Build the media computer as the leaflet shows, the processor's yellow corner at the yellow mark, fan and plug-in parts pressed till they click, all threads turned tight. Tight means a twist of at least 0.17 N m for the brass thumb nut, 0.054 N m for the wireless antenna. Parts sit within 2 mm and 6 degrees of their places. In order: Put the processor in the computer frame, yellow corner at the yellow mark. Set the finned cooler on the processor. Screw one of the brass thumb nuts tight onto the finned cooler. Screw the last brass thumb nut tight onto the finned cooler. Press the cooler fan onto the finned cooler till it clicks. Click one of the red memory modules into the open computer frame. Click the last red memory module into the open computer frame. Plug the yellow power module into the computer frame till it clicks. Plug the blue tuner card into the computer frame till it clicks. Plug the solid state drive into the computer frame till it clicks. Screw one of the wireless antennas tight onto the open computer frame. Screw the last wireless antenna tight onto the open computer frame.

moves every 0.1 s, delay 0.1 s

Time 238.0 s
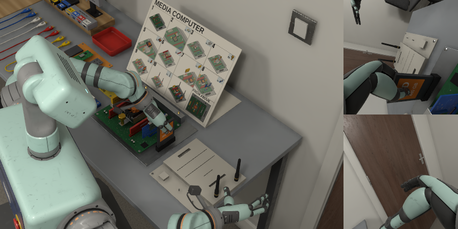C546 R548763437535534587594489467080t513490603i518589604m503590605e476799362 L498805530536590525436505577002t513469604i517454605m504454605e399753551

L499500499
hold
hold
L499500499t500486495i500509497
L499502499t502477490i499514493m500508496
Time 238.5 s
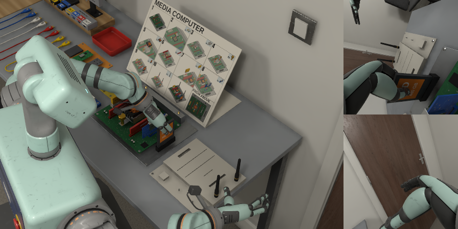C546 R548763437535534587594489467080t513490603i518589604m503590605e476799362 L498806530536590525436505577002t513469604i517454605m504454605e399753550

L499503499t503472486i498518491m500510495
L499504500
L499506500i499518491
L499507500
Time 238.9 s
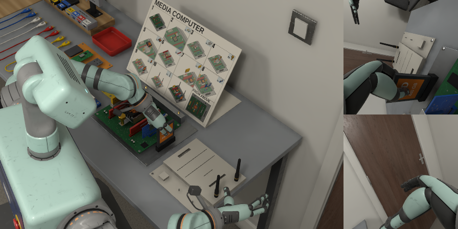C546 R548762437535534587594489467080t513490603i518589604m503590605e476799362 L498807530536590525436505577001t512468604i518455605m503454605e398754550

L499506500
hold
hold
L500502499
L500498499t504479491i499514494m501508497
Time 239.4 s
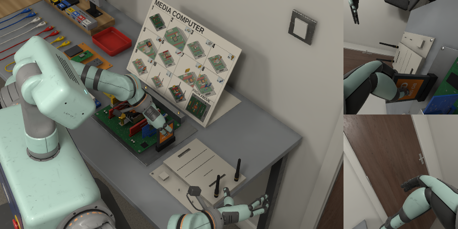C546 R548763437535534587594489467080t513490603i518589604m503590605e476799362 L498807530537590525436505576001t511468604i518455605m502454605e398754550

L500498499t501492498i500505498m501503499
Lt499500500i500499500m500499500
L499498499t499501500i500499500
Lt499501500i500498500m500498500
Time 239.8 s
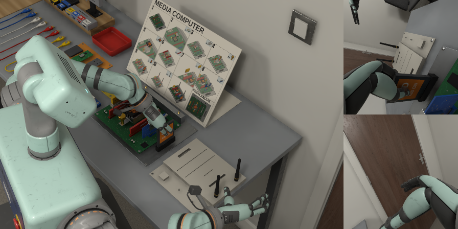C546 R548763437535535587594489467080t513490603i518589604m503590605e477799362 L498807530536590525436505577003t512470605i518454605m502454606e399754550

Lt500502499i500498499m500498499
Lt500505499i500495499m500493499
Lt501505500i500495500m500494500
Lt501503500m501496500
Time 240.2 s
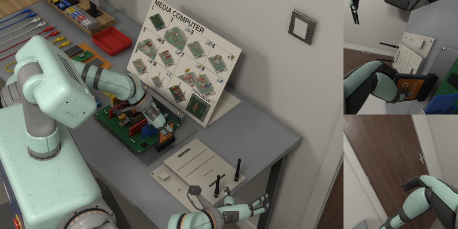C546 R548763437535534587594489467080t513490603i518589604m503590605e477799362 L498807530536590525436505577007t511471604i518452605m502451605e398754550

hold
Lm501500500
hold
Li500499500
hold
L500496499
L500487499
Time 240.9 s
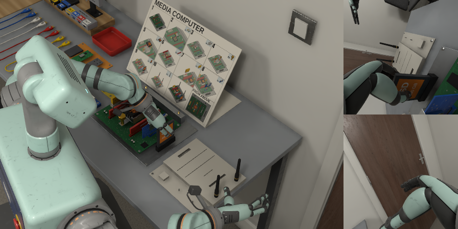C546 R548763437535534587594489467080t513490603i518589604m503590605e477799362 L498807530536590525436505577016t512475604i518446605m503446605e398754550

L500477498
L502464495499498500500
L506455491498495501500
L511458484496491502500
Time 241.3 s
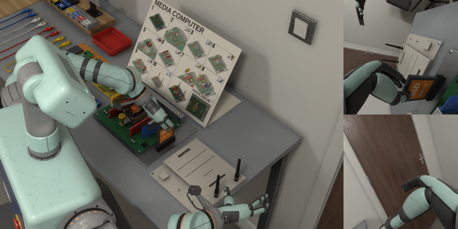C546 R548763437535534587594489467080t513490603i518589604m503590605e477799362 L498798529536590525435505576016t512475604i518446605m503446605e399748552

L517467477494487502500t500501500m500499500
L520478473494485502500e530513499
L521487472494484503500i500499500
L521494472493484503500
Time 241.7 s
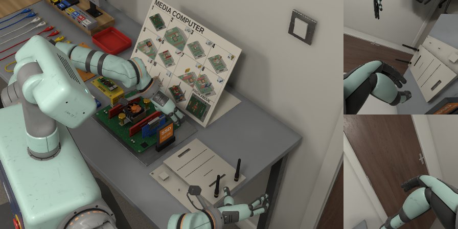C546 R548763437535534587594489467080t513490603i518589604m503590605e476799362 L505784521528593524422508562017t512475604i518446605m503446605e408747554

L521499472493484502500
L521501472493484502500
L521502471493484503500t500501500i500499500m500499500
L521502472493483503500
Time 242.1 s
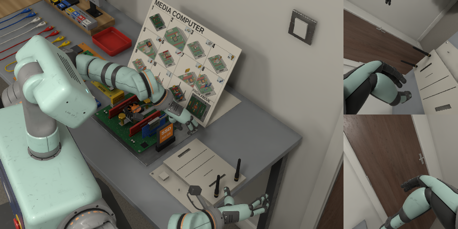C546 R548763437535535587594489467080t513490603i518589604m503590605e476799362 L513783510520596521410509543018t512476604i518445605m503445605e425755550

L521502472493483502500
L521503472493484502500
L520503472494484502500t501501500m500499500
L520503473494484503500
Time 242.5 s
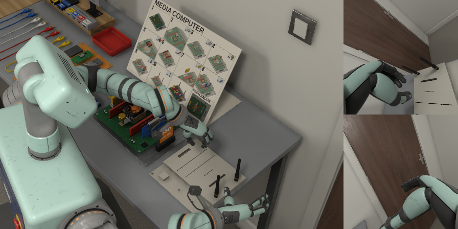C546 R548763437535534587594489467080t513490603i518589604m503590605e476799362 L523785496509599513402507516019t512476604i518444605m503444605e442761541

L520505473493484503500i500499500
L520507473493484502500
L519508474494485502500
L514510481495489501500
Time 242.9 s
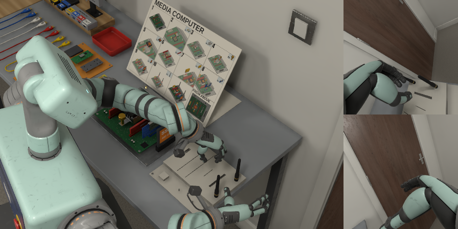C546 R549763437535534587594489467080t513490603i518589604m503590605e476799362 L532788484502600505401503490021t513477604i518444605m503444605e456765529

L508511488497493500500
L502507494
L499502499500499500500
L499499501
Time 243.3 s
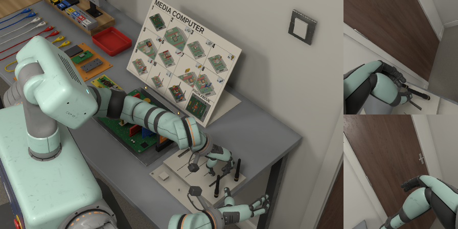C546 R549763437535534587594489467080t513490603i518589604m503590605e476799362 L537793477500600500402500478021t513477604i518444605m503444605e460768521

hold
hold
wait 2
L498499501
hold
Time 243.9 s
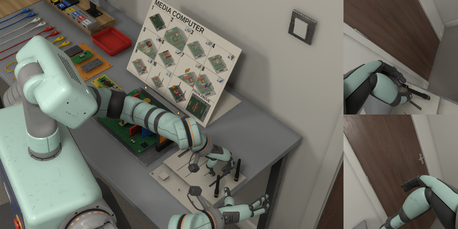C546 R549763437535534587594489467080t513490603i518589604m503590605e476799362 L537793478500600500402500478021t513477604i518444605m503444605e460768521

hold
hold
L500506499
L500515499499500500500
